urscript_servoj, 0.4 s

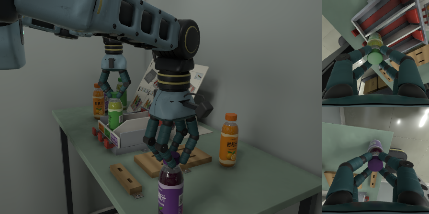R joints 87 100 -102 123 -98 77 16, 333 -419 160, 0 0 -100, -99 -13 0, 11, tips 18 -14 131, 19 14 132, -19 14 131, -19 -15 131. L joints 76 29 -86 110 -102 92 46, 398 48 182, 0 0 -100, 83 -56 0, 15, tips 19 16 130, 19 -15 130, -19 -15 130, -19 16 131. Torso joints 769. Base. Camera 63 -836 397, 49 83 -27, 86 -50 1
servoj([1.5228, 1.7500, -1.7852, 2.1463, -1.7076, 1.3434, 0.2796]) # right
rq_move(229) # right
set_thumb([0.018, -0.014, 0.131]) # right
set_index([0.019, 0.014, 0.132]) # right
set_middle([-0.019, 0.014, 0.131]) # right
set_ring([-0.019, -0.015, 0.131]) # right
servoj([1.3330, 0.5027, -1.4978, 1.9138, -1.7819, 1.6021, 0.8102]) # left
rq_move(220) # left
set_thumb([0.019, 0.016, 0.130]) # left
set_index([0.019, -0.015, 0.130]) # left
set_middle([-0.019, -0.015, 0.130]) # left
set_ring([-0.019, 0.016, 0.131]) # left
set_torso([0.769])
set_base([0.000, 0.000, 0.0000])

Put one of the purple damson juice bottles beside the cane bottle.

servoj([1.5229, 1.7498, -1.7849, 2.1450, -1.7067, 1.3437, 0.2784]) # right
rq_move(255) # right
set_thumb([0.018, -0.008, 0.129]) # right
set_index([0.019, 0.005, 0.128]) # right
set_middle([-0.019, 0.007, 0.128]) # right
set_ring([-0.019, -0.008, 0.128]) # right
rq_move(219) # left
set_index([0.019, -0.016, 0.129]) # left
set_middle([-0.019, -0.016, 0.129]) # left
set_base([0.000, 0.000, -0.0003])
